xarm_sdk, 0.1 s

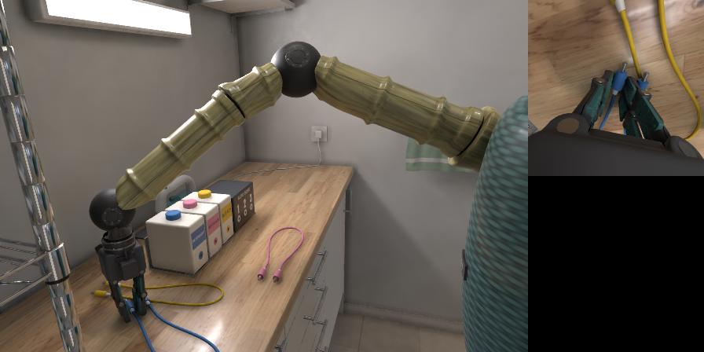R 839 140 18, 0 0 -100, -46 -89 0, 22. Base. Camera 276 606 502, 41 -87 -29, -91 -42 -5
arm.set_servo_cartesian([839.4, 140.5, 18.3, 179.9, 0.2, -27.4])
arm.set_gripper_position(165)
base.move(0.0, 0.0, 0.0)

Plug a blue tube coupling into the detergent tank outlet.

arm.set_servo_cartesian([838.8, 140.0, 16.0, 179.9, 0.1, -27.4])
